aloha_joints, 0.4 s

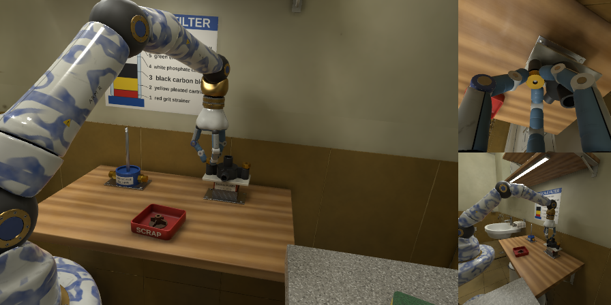R joints 30 38 -2 70 1 72 75, 533 -284 113, -1 1 -100, -29 -96 0, 18, tips 0 -17 146, 17 6 146, -11 11 145. Torso joints 454. Base. Camera -298 -274 414, 95 -7 -32, -5 -100 7
[0.517, 0.671, -0.040, 1.229, 0.024, 1.255, 1.305, 0.13, 0.000, -0.017, 0.146, 0.017, 0.006, 0.146, -0.011, 0.011, 0.145, 0.454, 0.000, 0.000, 0.000]

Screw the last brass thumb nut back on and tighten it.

[0.488, 0.675, -0.090, 1.219, 0.056, 1.266, 1.507, 0.02, 0.000, 0.006, 0.132, -0.017, -0.005, 0.122, 0.012, -0.012, 0.123, 0.454, 0.000, 0.000, 0.000]
